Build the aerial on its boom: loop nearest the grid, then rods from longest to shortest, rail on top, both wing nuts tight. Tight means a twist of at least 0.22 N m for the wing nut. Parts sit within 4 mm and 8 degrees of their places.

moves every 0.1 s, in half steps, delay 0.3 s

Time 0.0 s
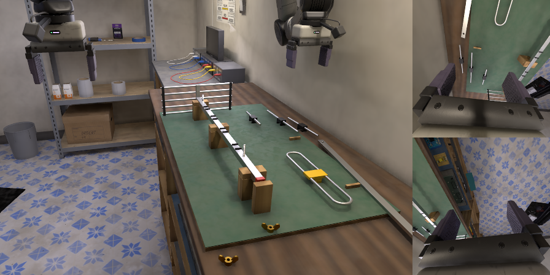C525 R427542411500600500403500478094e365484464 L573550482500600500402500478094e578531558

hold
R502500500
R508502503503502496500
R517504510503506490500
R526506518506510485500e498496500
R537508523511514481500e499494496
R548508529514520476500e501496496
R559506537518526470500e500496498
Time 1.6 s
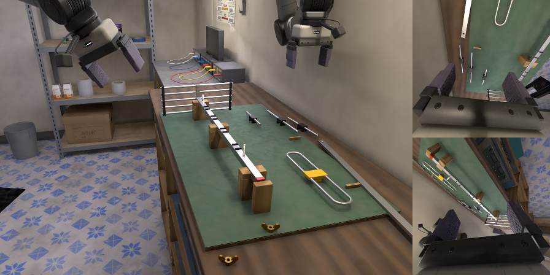C525 R456542430554581522419544538094e364483462 L573550482500600500402500478094e578531558

R549474507582580475500e498494500
R539482497588584480500e496492499
R524494485591588485500e496492499
R507510479594590489500e496492499
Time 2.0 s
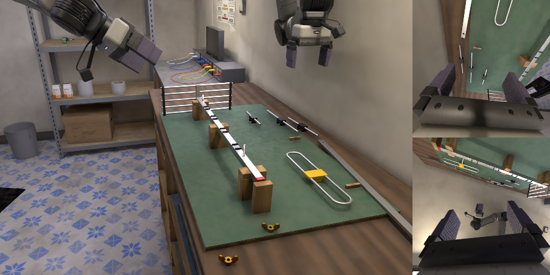C525 R469536436582554520462525589094e364481462 L573550482500600500402500478094e578531558

R489528476596590495500
R475546476595590501500
R460560484594590505500
R446570494590590509500
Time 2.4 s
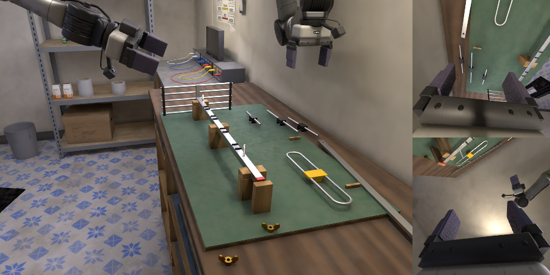C525 R473536432591540494522462590094e363479462 L573550482500600500402500478094e578531558

R432578508585590514500
R424582523580586519500
R418582539573582525500
R414574550567578528500e496494501
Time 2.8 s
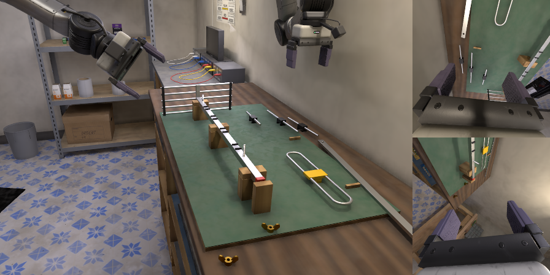C525 R464549430577557469563424518094e362477462 L573550482500600500402500478094e578531558

R413564560561572529500e496492501
R414552565552566532500e498492500
R420544567546558531500e498494500
R430532567538550530500e498496500
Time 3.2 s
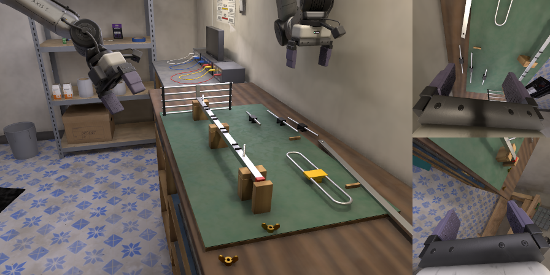C525 R447565439545584470562446443094e361476462 L573550482500600500402500478094e578531558

R439522560532542529500e498496498
R448514553527534526500e501496496
R460508543521526521500
R471504532516520514500
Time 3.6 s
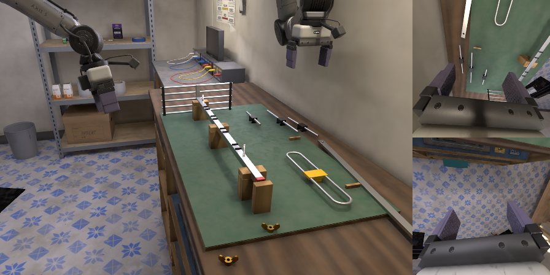C525 R430573453516598486539481410094e361475463 L573550482500600500402500478094e578531558

R481502522509512509500
R491502509503506505500
hold
hold
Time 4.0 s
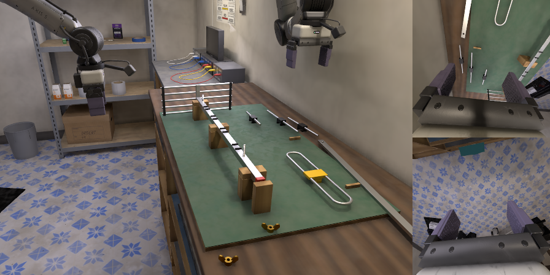C525 R422575461501600499523499403094e361475463 L573550482500600500402500478094e578531558

hold
L485512492500508500460
L468528481500520500460
L452542471500532500460
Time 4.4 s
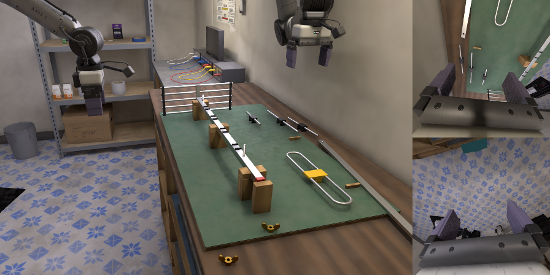C525 R422575462500600500522500402094e361475463 L573550482500600500402500478094e578531558

L441552463500542500460
L429562458500552500461
L422566452500558500500
L422568452500558500500
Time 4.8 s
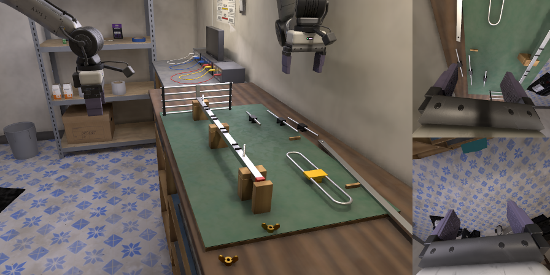C525 R422575462500600500522500402094e361475463 L566556477500600500400500495076e578532554

L424564455498556502500
L433556460498546502500
L446544468500534502500
L468526481500520500500
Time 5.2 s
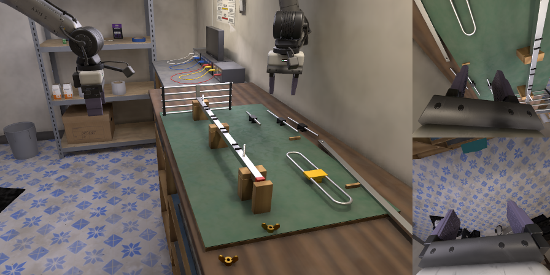C525 R422575462500600500522500402094e361475463 L550570468501600501406501534042e578534542

hold
hold
hold
hold
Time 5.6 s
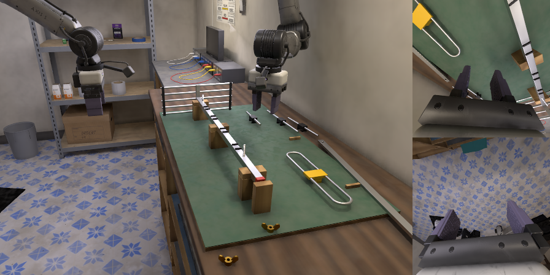C525 R422575462500600500522500402094e361475463 L541578462501600500416501554042e576535536

B500500503
B501500509
B502500517
B503500524
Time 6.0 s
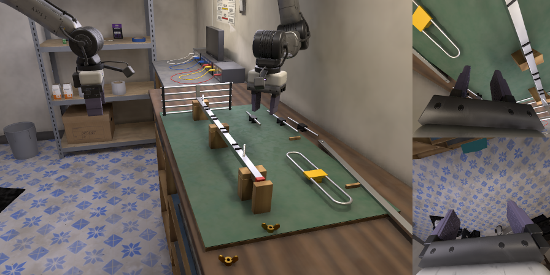C525 R422575462500600500522500403094e361475463 L541578463500600500415500553042e576535536

B504500530
B505500537
B505500543
B506499549
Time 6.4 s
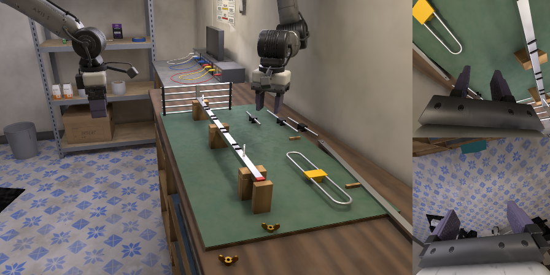C525 R427575456500600500528500404094e366475453 L546578465500600500412500548042e575535541

B507499555
B508499561
B509498566
B510498570
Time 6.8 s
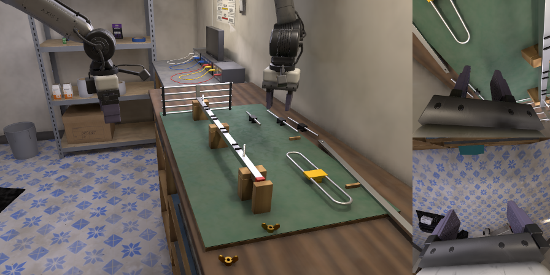C525 R438575445500600500541500409094e378475434 L554578470500600500406500535042e574535550

B511497574
L502500500500500500500 B511496578
B512495581
B512494583
